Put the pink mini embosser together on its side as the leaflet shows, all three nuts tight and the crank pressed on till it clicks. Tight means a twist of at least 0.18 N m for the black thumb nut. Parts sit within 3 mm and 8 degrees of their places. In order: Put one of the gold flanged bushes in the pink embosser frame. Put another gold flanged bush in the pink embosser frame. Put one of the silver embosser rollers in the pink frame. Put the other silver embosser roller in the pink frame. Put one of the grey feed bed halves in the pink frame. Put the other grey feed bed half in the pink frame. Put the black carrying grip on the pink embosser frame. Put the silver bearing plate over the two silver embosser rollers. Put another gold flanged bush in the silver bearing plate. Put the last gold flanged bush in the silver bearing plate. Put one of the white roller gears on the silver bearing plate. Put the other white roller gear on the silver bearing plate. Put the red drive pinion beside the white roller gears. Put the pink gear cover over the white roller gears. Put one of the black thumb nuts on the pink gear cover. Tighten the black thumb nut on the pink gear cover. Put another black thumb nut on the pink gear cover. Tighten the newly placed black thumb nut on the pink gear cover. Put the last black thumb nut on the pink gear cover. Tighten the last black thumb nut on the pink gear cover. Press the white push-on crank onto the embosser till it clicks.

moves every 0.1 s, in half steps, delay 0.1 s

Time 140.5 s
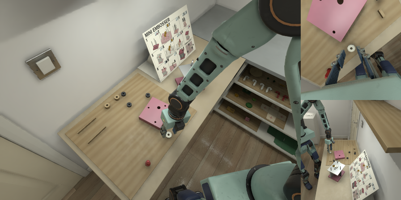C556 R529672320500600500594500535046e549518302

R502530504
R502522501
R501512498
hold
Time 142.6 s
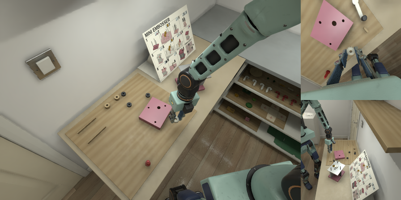C556 R538660336500600500594500534029e563513304

R545458580
R547456582501502498500
R547458582
R545458583500502500500
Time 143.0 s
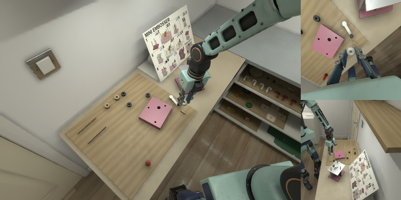C556 R548651354500600500594501533029e573512306

R547458582500502500500
R547458582
R545458580501502498500
R547460582
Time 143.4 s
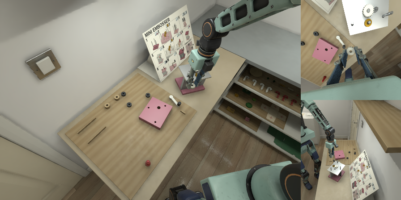C556 R558641372500600499595501532029e579513310

R544472578
R540486570
R529512553
R519534537503502499500
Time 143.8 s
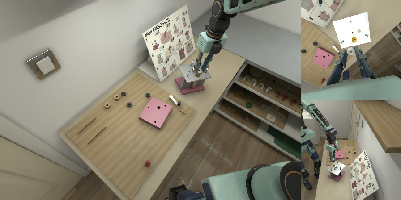C556 R567635388500600499595500532029e583519317

R511536519
R504526508
R501512503
R500506500500500500500
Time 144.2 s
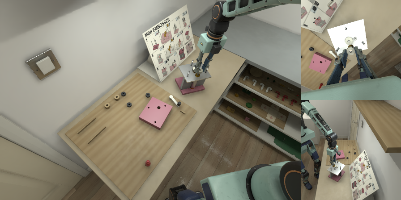C556 R570641394500600500595500531029e584524322

hold
hold
hold
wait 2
R500508500
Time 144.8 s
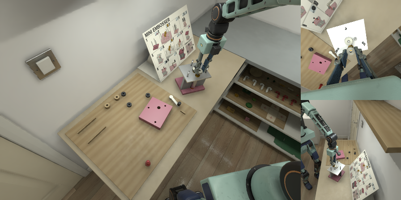C556 R570642394500600500595500531029e584524322

R499514502
R498514503
R499510504
R499508502
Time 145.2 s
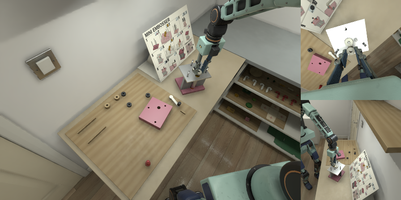C556 R570644394500600500595500531029e583525323

R500506500
hold
hold
hold
R500508500
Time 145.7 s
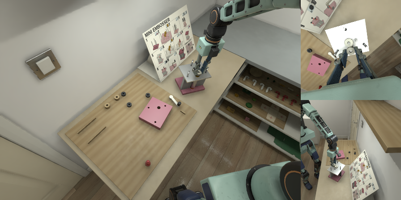C556 R570645394500600500595500531029e583526324

R500514500
R500514500
R500508500
hold
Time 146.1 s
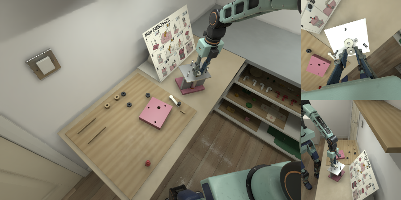C556 R570647394500600500595500531029e583527325

hold
R500510500500500500510
R500510500500500500508
hold
R500500500
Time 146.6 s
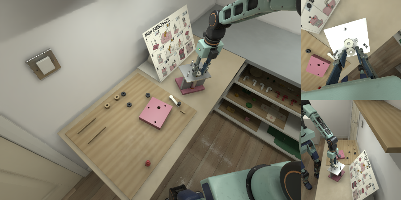C556 R570648394500600500595500531037e583527325

hold
hold
hold
R498472499
R496444495500500500497
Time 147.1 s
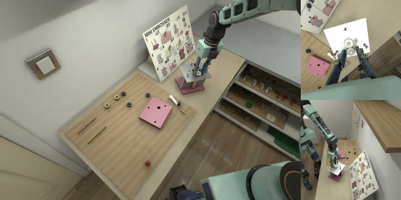C556 R570648394500600500595500531037e583527325

R486438478
R473452458
R458478436
R447502417498498499500
